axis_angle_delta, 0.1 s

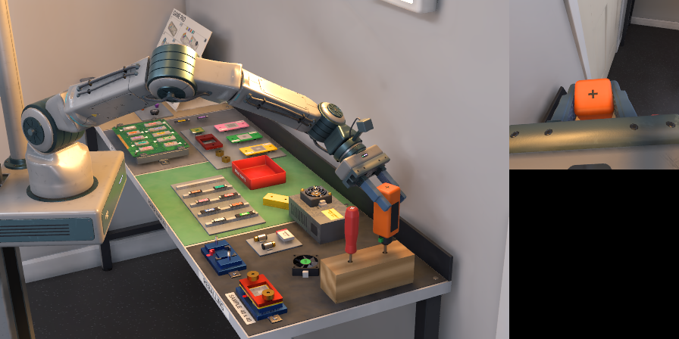R 800 -203 200, 59 -57 -57, -70 -71 0, 42. Base. Camera 556 -1690 943, -2 91 -41, 100 1 -3

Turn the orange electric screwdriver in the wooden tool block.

position: -0.1 -0.1 0.1; rotation: -0.01 -0.05 -1.00 9.5; gripper: 3.1
base: 0.0 0.0 0.0
